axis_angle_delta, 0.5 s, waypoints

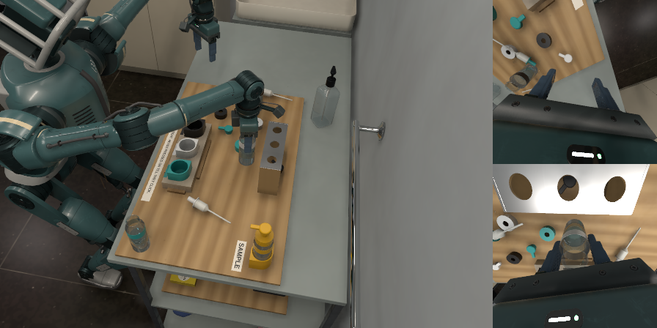R 569 21 140, 1 0 -100, 25 -97 1, 49. L 369 332 204, 0 0 -100, -76 65 0, 70. Base. Camera 681 -761 1004, -9 63 -78, 98 18 3

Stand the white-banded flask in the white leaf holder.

right position: -8.7 0.4 5.3; rotation: 0.09 0.98 -0.17 0.1; gripper: 3.9
left position: 0.0 0.0 0.0
base: 0.0 0.0 0.0
